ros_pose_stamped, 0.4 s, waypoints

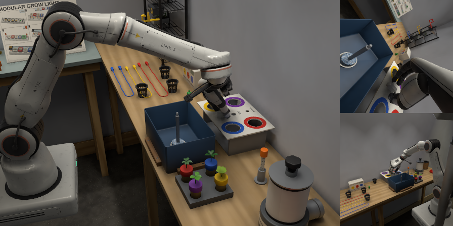R 706 87 120, 44 5 -90, -10 99 0, 36, tips 21 38 177, 33 95 178, 9 95 178, -14 57 94, -30 55 85. Base. Camera 303 -970 800, 17 83 -52, 97 -22 -3
pose: {position: {x: 0.7063, y: 0.0875, z: 0.1201}, orientation: {x: -0.048, y: 0.973, z: 0.014, w: 0.226}}
gripper: {position: 0.0364}
thumb: {thumb_x: 0.0212, thumb_y: 0.0376, thumb_z: 0.1767}
index: {index_x: 0.0334, index_y: 0.0953, index_z: 0.1783}
middle: {middle_x: 0.0088, middle_y: 0.0952, middle_z: 0.1776}
ring: {ring_x: -0.0142, ring_y: 0.0573, ring_z: 0.0940}
little: {little_x: -0.0300, little_y: 0.0554, little_z: 0.0849}
base: {forward: 0.0000, left: 0.0000, turn_left: 0.000}

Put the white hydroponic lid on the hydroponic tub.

pose: {position: {x: 0.7063, y: 0.0876, z: 0.1159}, orientation: {x: -0.048, y: 0.973, z: 0.014, w: 0.227}}
gripper: {position: 0.0274}
thumb: {thumb_x: 0.0212, thumb_y: 0.0426, thumb_z: 0.1767}
index: {index_x: 0.0333, index_y: 0.0893, index_z: 0.1783}
middle: {middle_x: 0.0088, middle_y: 0.0912, middle_z: 0.1776}
ring: {ring_x: -0.0142, ring_y: 0.0573, ring_z: 0.0946}
little: {little_x: -0.0304, little_y: 0.0555, little_z: 0.0850}
